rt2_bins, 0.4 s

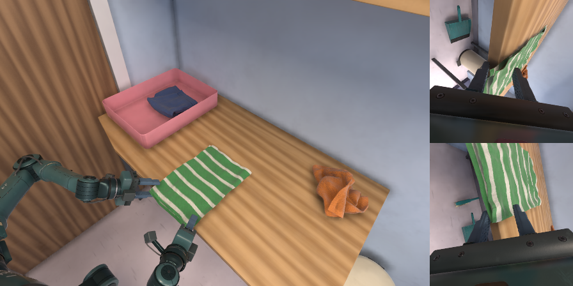R 506 -76 772, 77 44 -47, 52 -1 85, 43. L 503 118 771, 79 -34 -50, 53 -1 85, 43. Base. Camera 325 -340 1475, 50 47 -72, 70 -72 2

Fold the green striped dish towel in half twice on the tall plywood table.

0 122 128 131 127 128 128 212 122 129 132 128 127 129 213 128 128 128
